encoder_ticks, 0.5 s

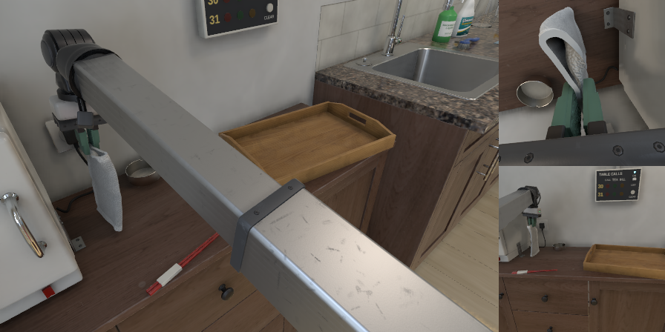R joints -6 103 335 346 8 -102 8, 1125 154 208, 0 14 -99, 0 99 14, 7. Camera 487 239 530, 65 -50 -57, -63 -78 -3
1978,3217,335,346,2138,892,2135,7

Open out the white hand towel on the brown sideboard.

1978,3217,335,346,2140,892,2134,5
